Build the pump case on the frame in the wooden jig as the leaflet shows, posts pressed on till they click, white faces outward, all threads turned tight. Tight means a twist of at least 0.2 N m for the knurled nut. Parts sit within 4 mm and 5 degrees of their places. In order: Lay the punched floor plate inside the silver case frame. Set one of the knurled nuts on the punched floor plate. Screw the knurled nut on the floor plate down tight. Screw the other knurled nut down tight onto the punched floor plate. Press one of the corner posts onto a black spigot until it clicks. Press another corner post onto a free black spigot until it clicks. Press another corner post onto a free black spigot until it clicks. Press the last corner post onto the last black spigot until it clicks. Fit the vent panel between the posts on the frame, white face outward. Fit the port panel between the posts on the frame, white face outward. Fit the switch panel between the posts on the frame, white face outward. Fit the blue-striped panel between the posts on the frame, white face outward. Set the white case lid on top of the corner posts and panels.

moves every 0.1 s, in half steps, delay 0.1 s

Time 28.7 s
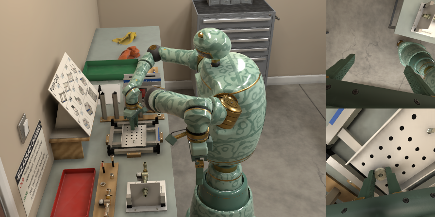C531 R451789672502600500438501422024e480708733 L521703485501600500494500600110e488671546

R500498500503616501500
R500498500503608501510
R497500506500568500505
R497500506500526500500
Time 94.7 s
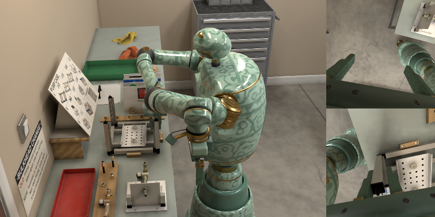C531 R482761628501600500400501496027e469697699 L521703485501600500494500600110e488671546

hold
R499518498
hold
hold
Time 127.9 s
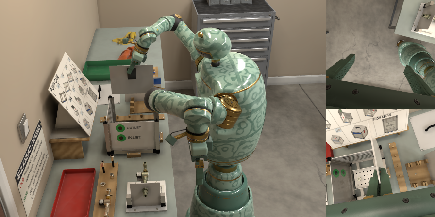C531 R447714687453588498496500600003e507671752 L521703485501600500494500600110e488671546

R500498500
R500498500
R500498500
hold
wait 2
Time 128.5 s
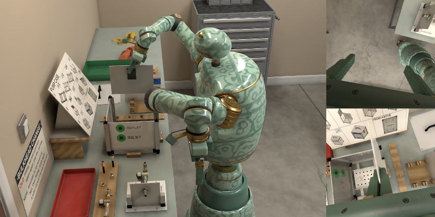C531 R447714687453588499496500600003e507671752 L521703485501600500494500600110e488671546

R501504502
R501508502499500498500
R501510502
R500510500
R502510499
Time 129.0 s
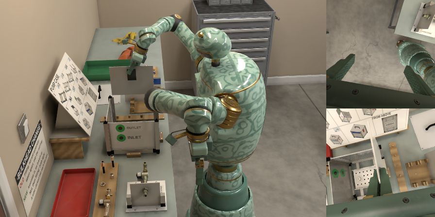C531 R446716687454589498496500600003e506672752 L521703485501600500494500600110e488671546

R502510499
R503510501
R503510501
R500510500
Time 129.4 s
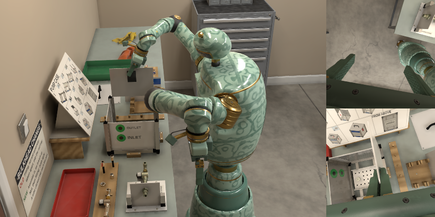C531 R447718687454589498496500600003e506673752 L521703485501600500494500600110e488671546

R500510500
R502508499
hold
hold
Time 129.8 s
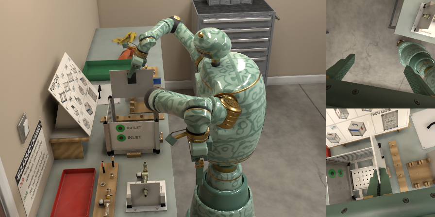C531 R447720687454589498496500600003e506674753 L521703485501600500494500600110e488671546

hold
hold
R500518500e501502502
R500540500e497510504
R500562500e491522505
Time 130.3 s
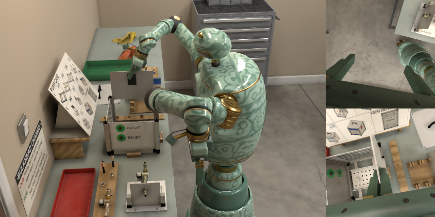C531 R446725687454589498496500600003e505675753 L521703485501600500494500600110e488671546

R501574502e489528506
R503580501
R502580499
R502578499
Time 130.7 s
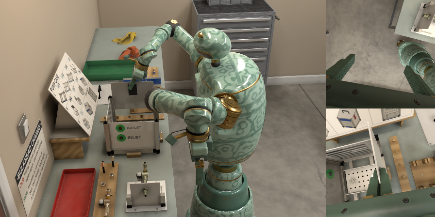C531 R446741687454589498496500600003e502682753 L521703485501600500494500600110e488671546

R502576499
R502564499
R502548499
R502536499
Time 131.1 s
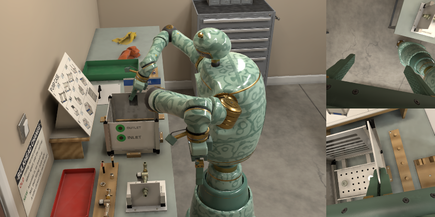C531 R447755687454589498496500600003e499688753 L521703485501600500494500600110e488671546

R503526501
R502514499
hold
hold
